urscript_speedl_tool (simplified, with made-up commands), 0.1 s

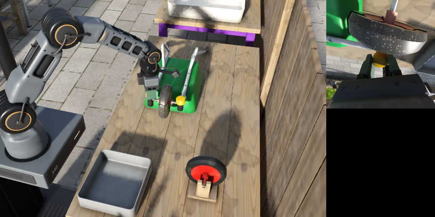R -45 863 1030, 0 100 0, 21 0 -98, 34. Camera 1026, 1 68 74, 100 -1 0

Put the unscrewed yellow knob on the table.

speedl(in_tool([0.000, 0.000, -0.042, -0.01, 0.00, -0.09]), a=5)
rq_move(190)
